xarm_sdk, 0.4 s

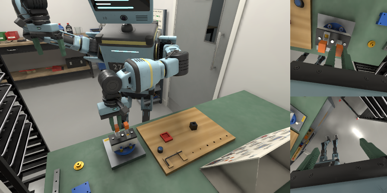R 410 -257 410, 0 0 -100, 0 -100 0, 110. L 571 86 164, 0 0 -100, 59 -81 0, 16. Base. Camera 1008 296 603, -83 -16 -53, -19 98 0
right.set_servo_cartesian([409.7, -257.3, 410.0, -179.9, -0.2, 0.0])
right.set_gripper_position(850)
left.set_servo_cartesian([571.4, 86.2, 164.1, -179.9, -0.2, 36.3])
left.set_gripper_position(127)
base.move(0.0, 0.0, 0.0)

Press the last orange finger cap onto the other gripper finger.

right.set_servo_cartesian([409.7, -257.2, 409.8, -179.9, -0.2, 0.0])
left.set_servo_cartesian([571.5, 86.3, 161.1, -179.9, -0.2, 36.4])
left.set_gripper_position(243)
